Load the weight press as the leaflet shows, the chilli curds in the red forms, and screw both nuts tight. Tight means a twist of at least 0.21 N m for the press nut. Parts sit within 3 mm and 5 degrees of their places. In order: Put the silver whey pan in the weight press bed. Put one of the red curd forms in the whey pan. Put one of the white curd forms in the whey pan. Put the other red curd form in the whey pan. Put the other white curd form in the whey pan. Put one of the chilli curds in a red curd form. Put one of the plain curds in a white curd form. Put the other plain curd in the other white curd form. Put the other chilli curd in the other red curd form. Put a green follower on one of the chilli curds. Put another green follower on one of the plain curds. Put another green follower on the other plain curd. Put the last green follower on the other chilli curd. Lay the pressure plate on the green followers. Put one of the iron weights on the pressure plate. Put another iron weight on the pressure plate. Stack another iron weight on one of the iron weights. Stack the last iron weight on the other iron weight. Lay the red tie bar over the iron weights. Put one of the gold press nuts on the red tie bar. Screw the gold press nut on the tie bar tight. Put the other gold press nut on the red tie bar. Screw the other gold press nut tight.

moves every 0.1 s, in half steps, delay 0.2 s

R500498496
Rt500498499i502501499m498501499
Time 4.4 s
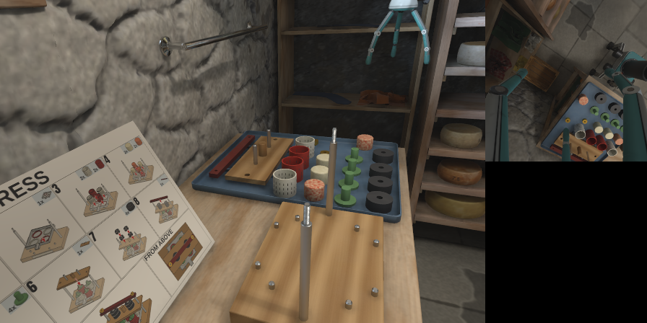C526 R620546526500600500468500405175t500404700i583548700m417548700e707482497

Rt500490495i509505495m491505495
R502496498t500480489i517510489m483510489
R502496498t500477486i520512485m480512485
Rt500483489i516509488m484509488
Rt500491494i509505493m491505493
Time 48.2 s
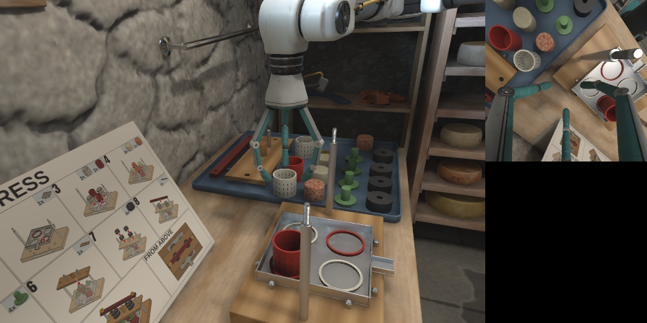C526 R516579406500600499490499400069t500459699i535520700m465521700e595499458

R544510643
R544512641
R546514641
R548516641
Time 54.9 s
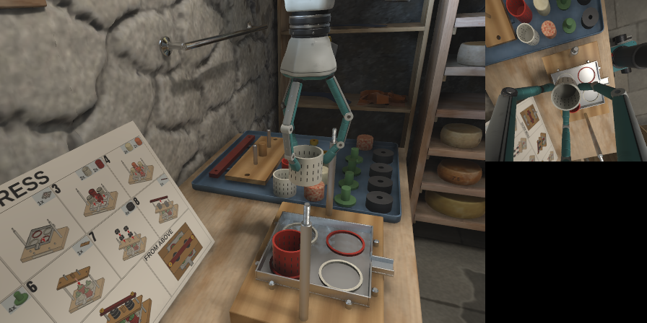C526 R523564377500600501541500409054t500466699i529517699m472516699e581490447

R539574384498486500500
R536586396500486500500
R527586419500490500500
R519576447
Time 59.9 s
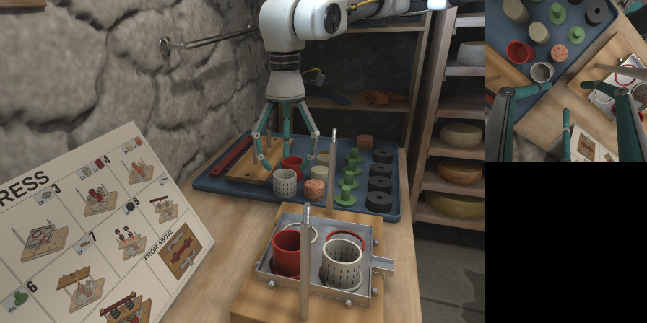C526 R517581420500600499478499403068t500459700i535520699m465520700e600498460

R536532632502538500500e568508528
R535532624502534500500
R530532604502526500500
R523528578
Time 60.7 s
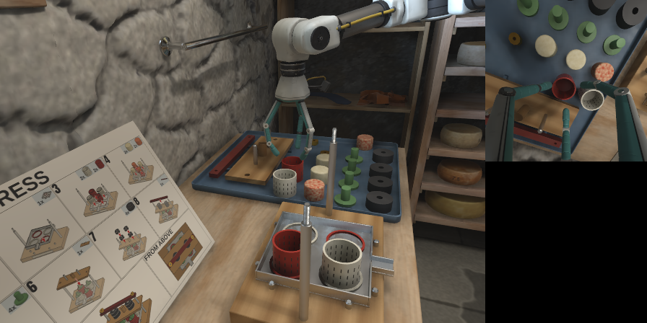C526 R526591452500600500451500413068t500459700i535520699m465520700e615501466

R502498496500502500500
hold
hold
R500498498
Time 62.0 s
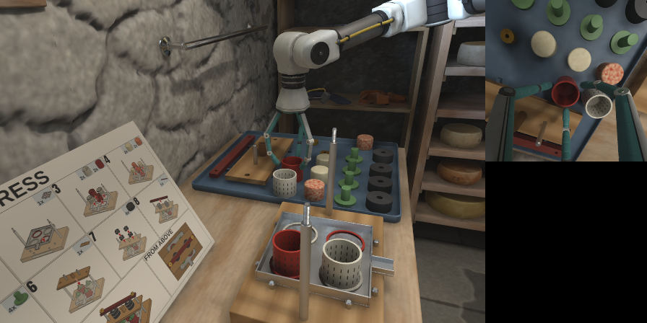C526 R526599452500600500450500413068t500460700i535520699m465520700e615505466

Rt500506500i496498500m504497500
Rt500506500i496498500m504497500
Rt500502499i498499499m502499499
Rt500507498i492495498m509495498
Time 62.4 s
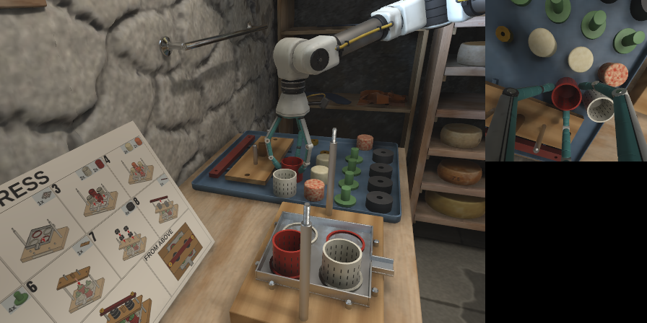C526 R526601452500600500450500413057t500467700i531518700m470518700e614505466

Rt500512497i485491496m515491496
R502496498t500515496i481489495m519489495
R502482498m518489495
R502460498
R500426494502496500500t500513497e506470504
R501398488502494500500e506462504
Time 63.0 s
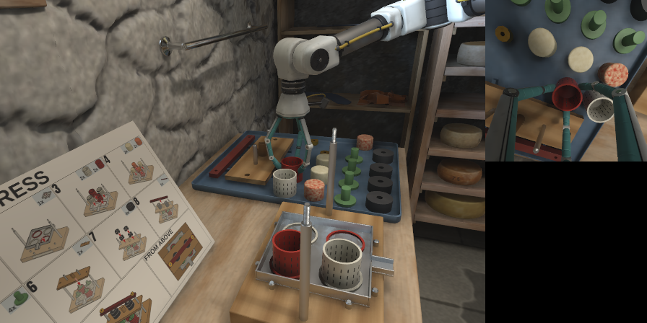C526 R526600452500600500450500413054t500469699i530518699m471518699e615505466

R499376478500490500500e506452504
R498366464500488500500
R493366444500486500500
R490374423500486498500
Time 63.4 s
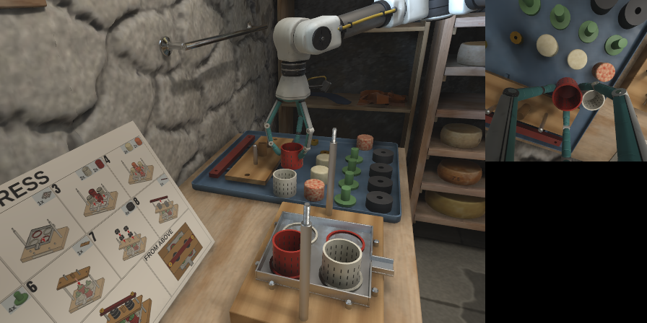C526 R525585451499600500453500412054t500469699i530518699m471518699e616498467

R488392403500484498500
R485410387500484498500
R483434373500482498500e447470479
R482452363500482500500e439472474
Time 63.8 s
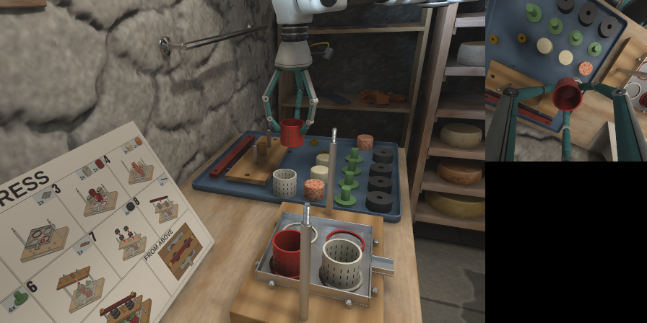C526 R524566439499600500460500408054t500469699i530518699m471518699e611492465

R482470357500482500500
R483484355500482500500
R485492355500482500500
R489500353498482500500
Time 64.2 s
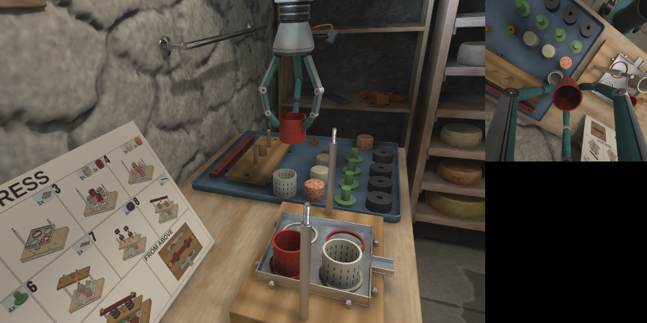C526 R521559418500600500470500405054t500469699i530518699m471518699e600488460

R497508352498482500500e425500451
R507516354498482500500e433502454
R522532363500484500500e442506459
R541548376500484500500
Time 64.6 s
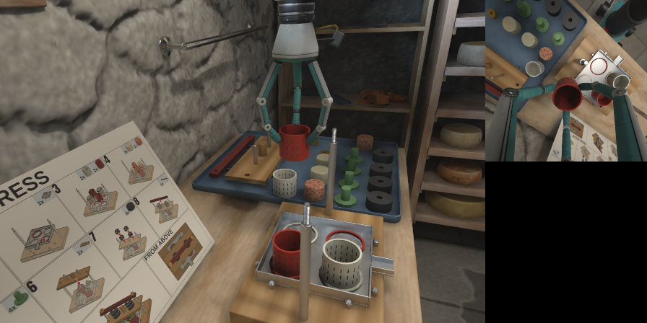C526 R519559395500600500479500402054t500469699i530518699m471518699e588488452

R564568406500484500500t500512498m519489495
R582584435498484500500
R588596461498486500500
R584600477498488500500
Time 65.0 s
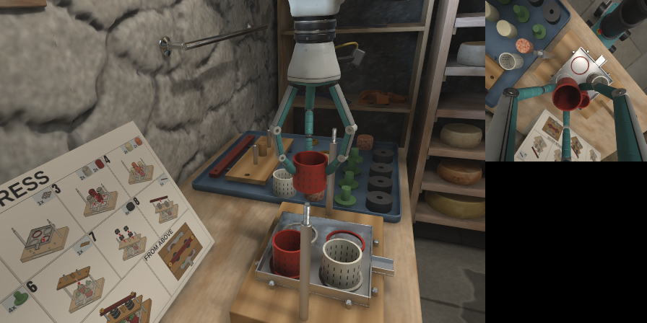C526 R525567376500600501488501401054t500469699i530518699m471517699e582492448

R563592486
R539576490
R518550493
R508528494500498500500
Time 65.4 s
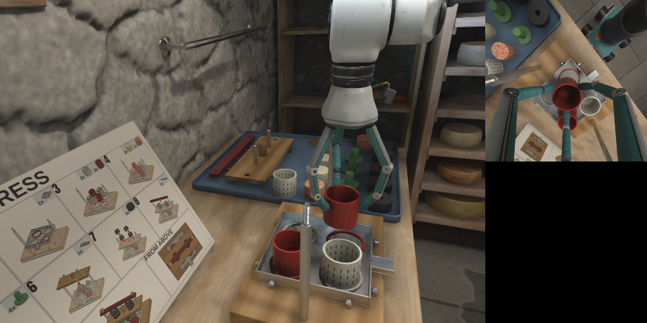C526 R538583373500600500494500400054t500468699i530518699m471517699e585501450

hold
hold
hold
hold
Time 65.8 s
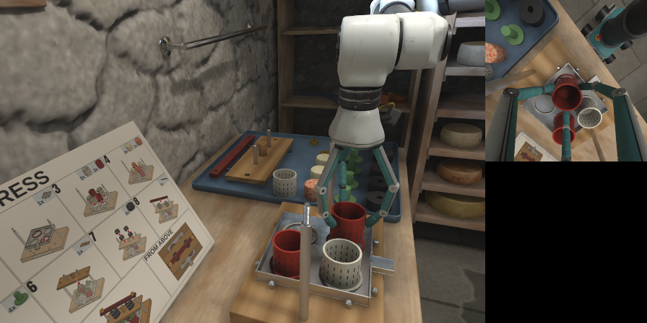C526 R539588372500600500495500400054t500468699i530518699m471517699e585503450

R502502498
R502506498
R502512500
R500518498
R500520498
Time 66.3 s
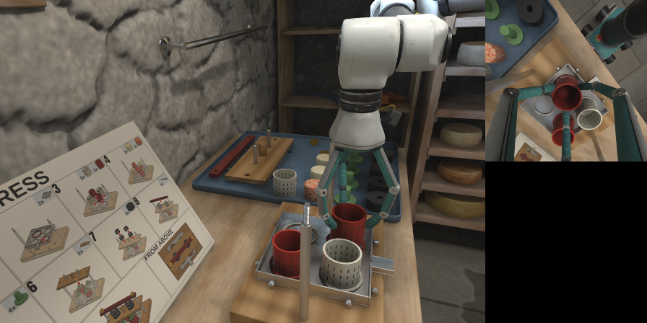C526 R539589372500600500495500400054t500468699i530518699m471517699e585504450

R500520498e500506500
R500514498
hold
hold
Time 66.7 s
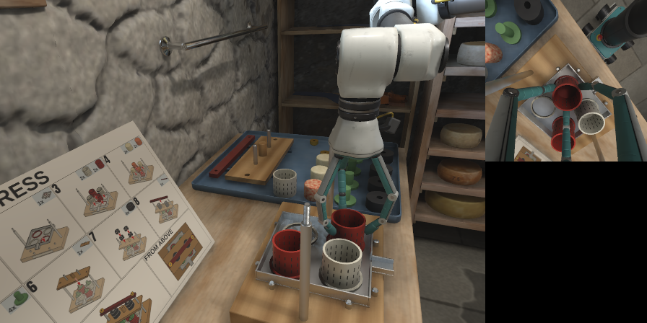C526 R539593372500600500495500400054t500468699i530518699m471517699e585505450

Ri481491495m518490495
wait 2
Rt500506499i490495498m509495498
R502496498t500499500i500499500m501500500
R502494498i501500500m499500500
R502490498t500499500i501501500m499501500
R500476496t500498500i501501500m498501500
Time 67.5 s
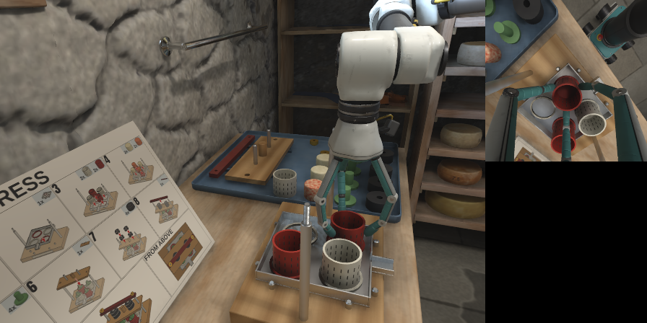C526 R539593372500600500495500400057t500467699i532518699m470518699e585505450

R496460498t500497500i502501500m498501500
R472446504500494500500t500493500i505503500m496502500
R441438515500486500500i504502500
R407438523500474500500i502501500
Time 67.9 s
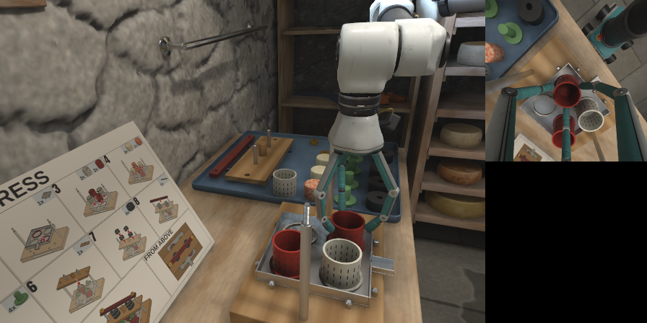C526 R538588373500600500496500400063t500463699i534520699m467519699e585502450

R388444533500466500500
R387456555502458500500
R399468580502454500500e494478496
R430486606502452500500e521486517
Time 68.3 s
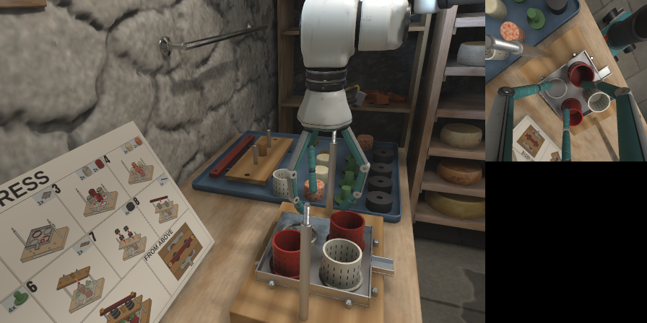C526 R522579378500600500512500401069t500459699i536521699m465521699e581497447

R459500626500450502500e540494532
R488514638500450502500
R506522641500450502500
R518528641502450500500
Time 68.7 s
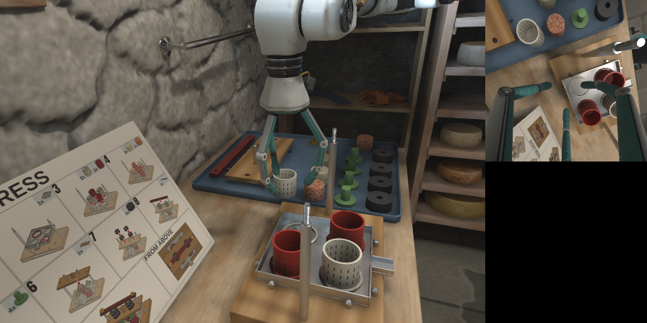C526 R513578396500600500538500408069t500459699i536521699m465521699e586496451

R524532638502452500500
R526536634502456500500e572512540
R527538624502462502500e564512534
R522540599502472500500
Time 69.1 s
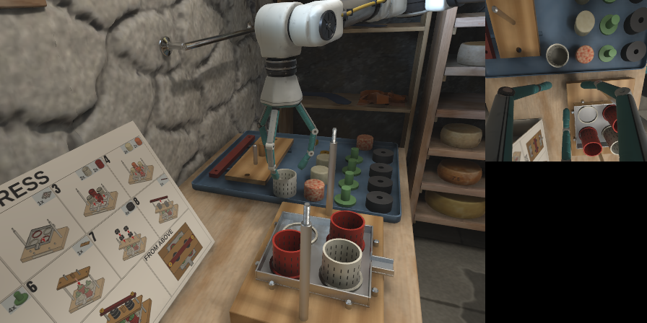C526 R515584419500600500561500421069t500459699i536521699m465521699e597498459

R516536573500482500500
R510528541
R505516518
hold
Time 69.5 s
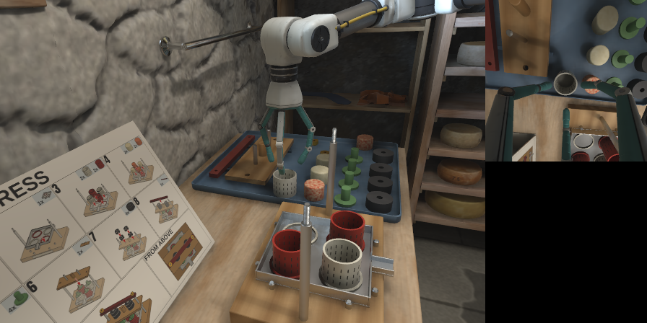C526 R518590433500600499571499429069t500459699i536521699m465521699e604500462

hold
hold
R500510498502500500500
R502520500
R502536500
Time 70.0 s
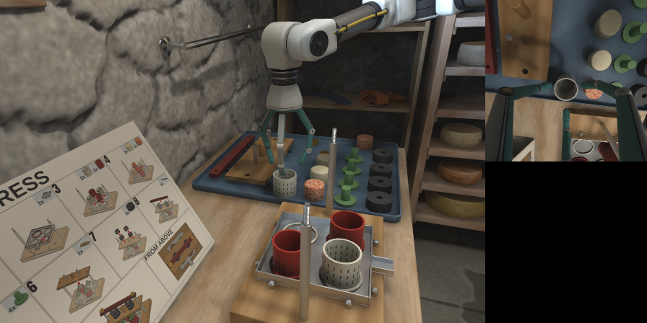C526 R518591434500600500571500429069t500459699i536521699m465521699e604501462

R502542500
R502542498
R500536498t500503500i498499500m502498500
R500524496t500505500i496498500m504497500
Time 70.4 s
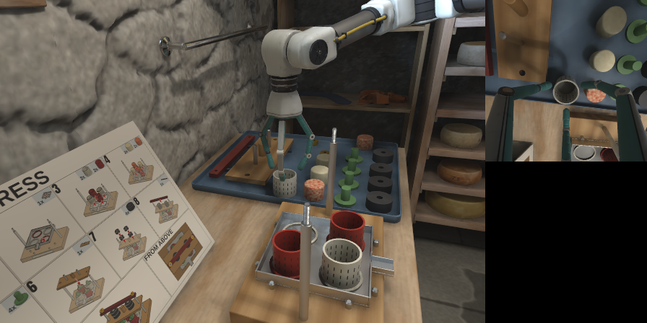C526 R518597434500600500571500429069t500459699i536521699m465521699e603503462

R500514496
Rt500505500i496498500m504498500
Rt500505500i496498500m504498500
Rt500505500i496498500m504498500
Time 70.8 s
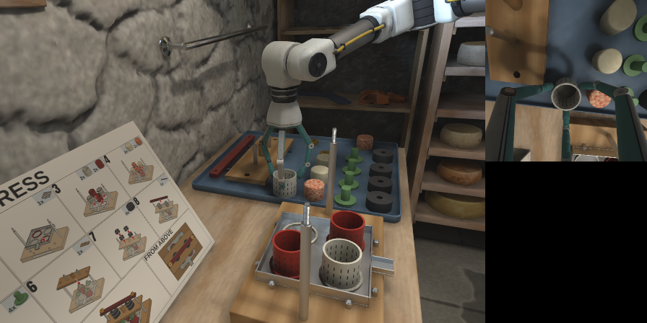C526 R518601434500600500571500429061t500464699i533519699m469518699e603505461

Rt500501500i500499500m501499500
Rt500505499i493495499m507495499
Rt500511497i486491497m514491496
R502488498t500515496i482489495m518489495
R502474498
R499452484500496502500t500513497e500480502
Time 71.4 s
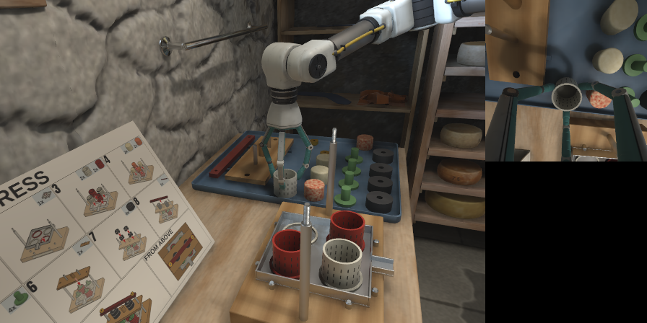C526 R518601434500600500571500429055t500467699i530518699m471517699e603505461

R496434458500490502500e494472500
R492426425500482500500e480470493
R490426399500476500500e463470484
R487430383500470498500
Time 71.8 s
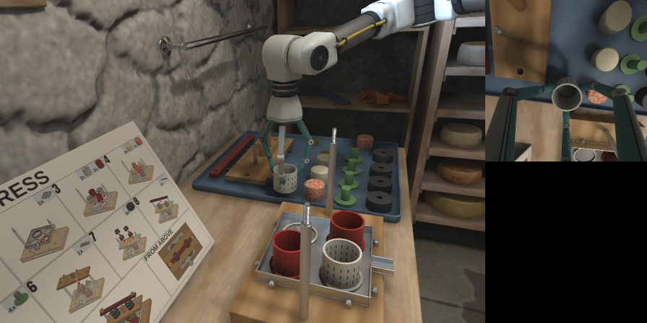C526 R518594431499600500573500431054t500468699i530518699m471517699e602501461

R485436373500468498500
R486440369500466500500
R488446365500464500500
R494452363500464500500e438480458
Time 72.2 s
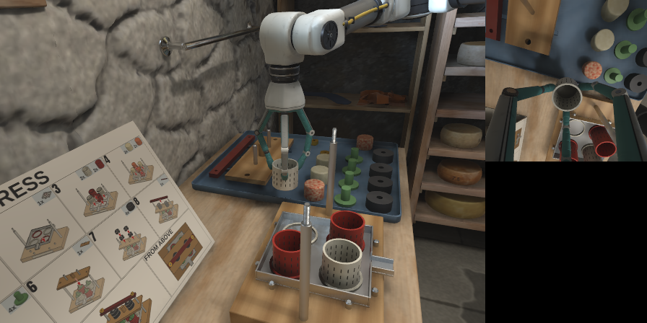C526 R516584413500600500583500444054t500468699i530518699m471517699e594497457

R502462362500464500500e437482454
R511488374500466500500e446494459
R524528393498470500500e460516468
R528556426498476500500
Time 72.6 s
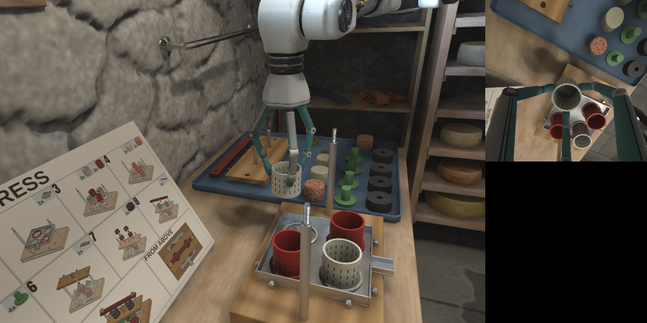C526 R515577392500600501592500461054t500468699i530518699m471517699e583494449

R525568455498484500500
R515556479
R507536490500496500500
hold
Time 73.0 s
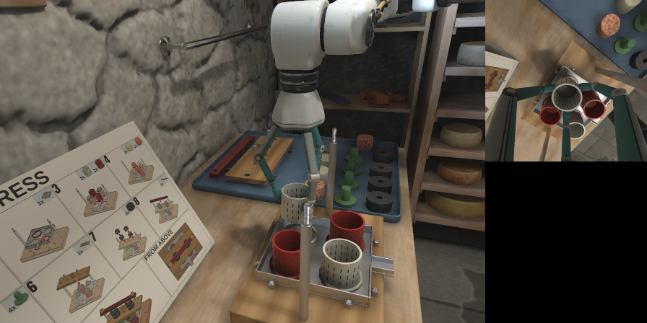C526 R518585380500600500596500474054t500468699i530518699m471517699e580499447

hold
R500500498
hold
hold
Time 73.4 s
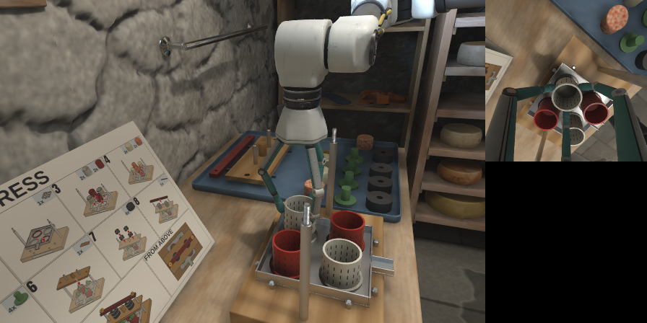C526 R519588380500600500597500475054t500468699i530518699m471517699e580501446

R502502498
R502506498
R502512498
R502518498
R502520498
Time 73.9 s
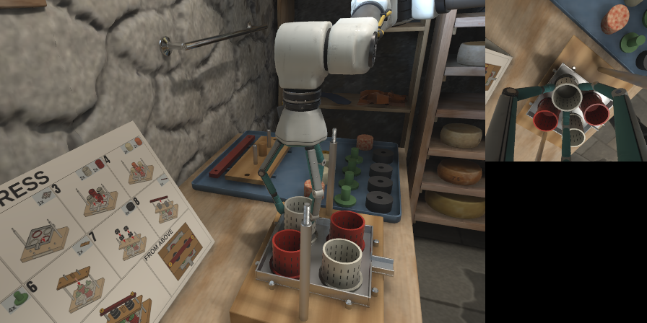C526 R519589380500600500597500475054t500468699i530518699m471517699e580501446

R502520496
R500514498
hold
hold
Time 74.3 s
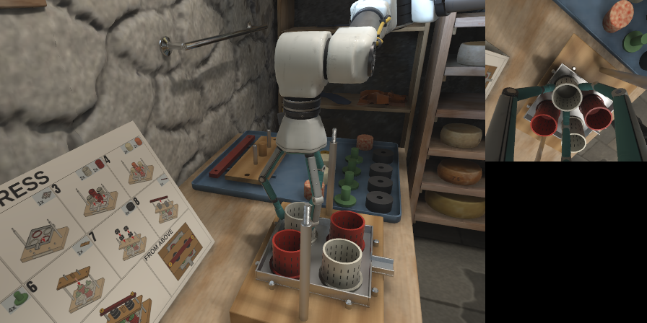C526 R519593380500600500597500475054t500468699i530518699m471517699e580503446

hold
R502498496t500509498i487492497m513493497
R502496496t500503499i496497499m505498499
R502494496t500499500i501500500m499500500
R500490498t500499500i501501500m499501500
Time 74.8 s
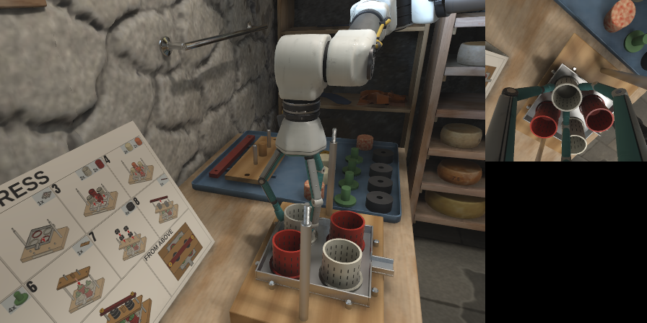C526 R519593380500600500597500475055t500467699i530518699m471517699e580503446

R500476498t500499500i501501500m498501500
R500460504t500498500i502501500m498501500
R498444526500502500500t500495500i504502500m495502500
R497434556500506500500t500495500m496502500
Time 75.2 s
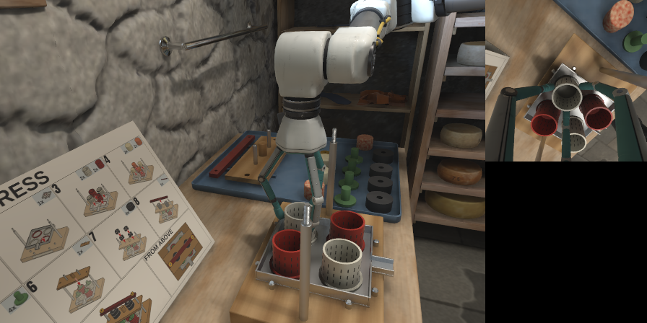C526 R519590380500600500597500475060t500465699i532519699m469518699e580502446

R493434590500510500500i502501500e550460541
R491436616500514500500t500502501i498498500m503498500
R492444628500516500500i497498500
R496450634500518500500t500507499i491494498m510494498
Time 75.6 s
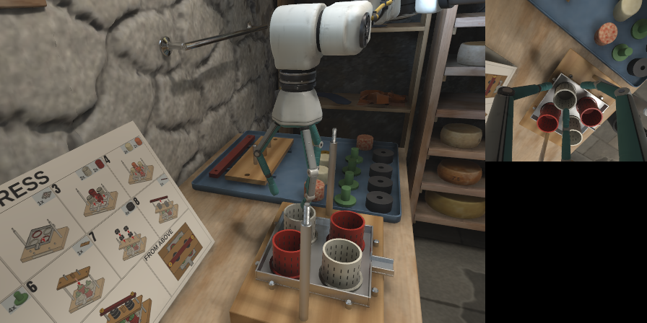C526 R517581392500600500596500470067t500461699i535520699m466520699e586496452

R508460635502520500500t500501500i500500501m501500500
R524470636502520500500i500500501e582486545
R544482633502520500500
R560492630500520500500
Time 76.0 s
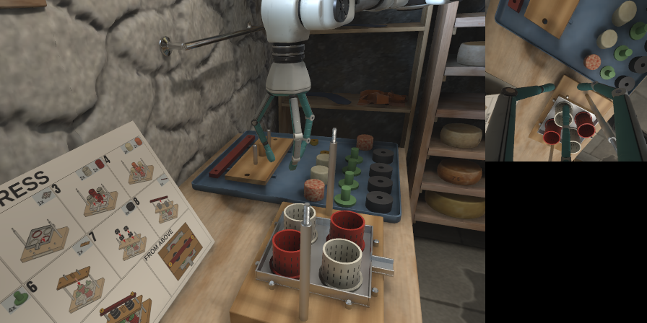C526 R518574413500600500592500461058t500464699i532518700m470518699e597494459

R573502622500522500500
R581508617500522500500
R588512611502522498500
R592516608502522498500
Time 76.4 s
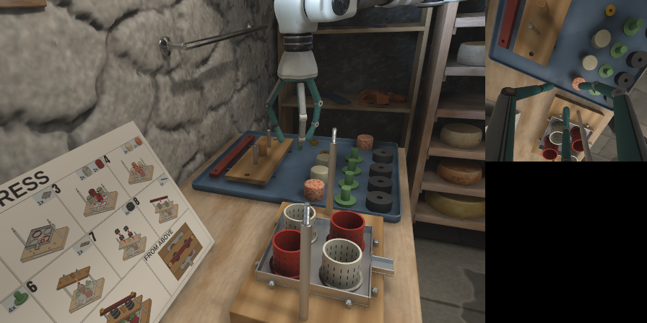C526 R528574434500600499587500450060t500464700i531518700m469518699e614494466

R596520604502522498500
R600524600502522500500
R605526596500522500500
R605528594500522500500
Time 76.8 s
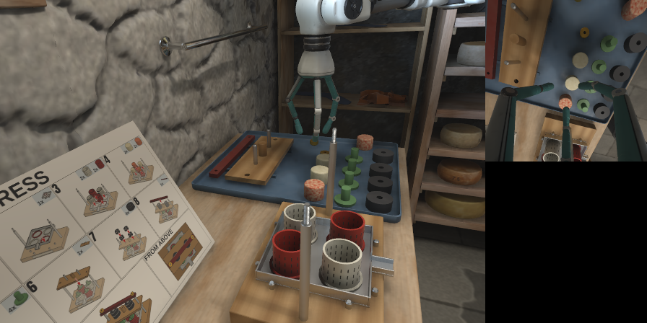C526 R542577452500600500580500440060t500464700i531518700m469518699e632496470

R605528594500522500500
R607530592502520500500
R607530592502520500500
R607530592502520500500
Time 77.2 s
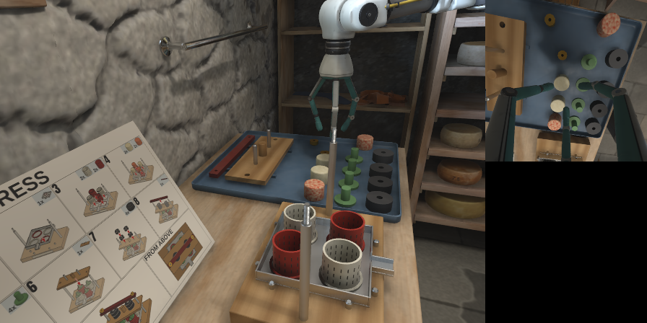C526 R559582467500600499572500431060t500464700i531518700m469518699e651497471

R607530592500518498500
R605532590500518498500
R605532588500516498500e571502482
R599532584502514500500e563502482
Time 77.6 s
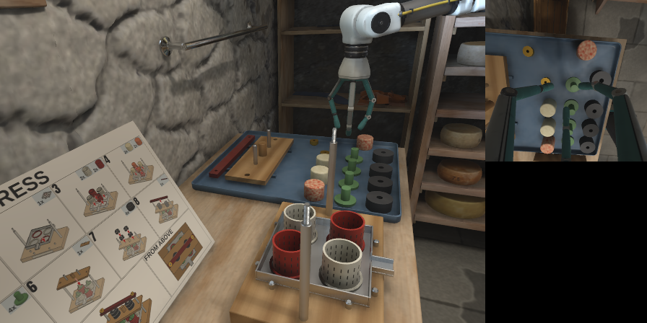C526 R576588482500600500565500424060t500464700i531518700m469518699e665497468

R584530569502510500500e549504485
R563526552e533502488
R536518530e514502495
R517510515e504502498
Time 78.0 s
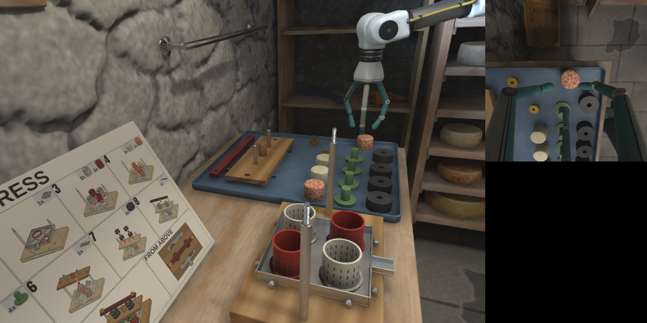C526 R590593495500600500560500420060t500464700i531518700m469518699e675497466

R506504502
hold
hold
hold
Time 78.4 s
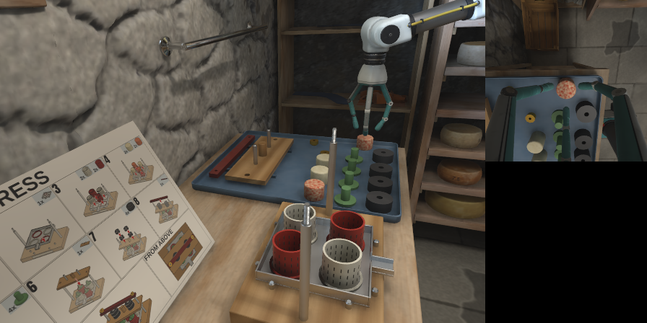C526 R592595497500600500559500420060t500464700i531518700m469518699e676497466

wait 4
R500512496
R498528496
R498542496
R498542498t500503500i497499500m502499500
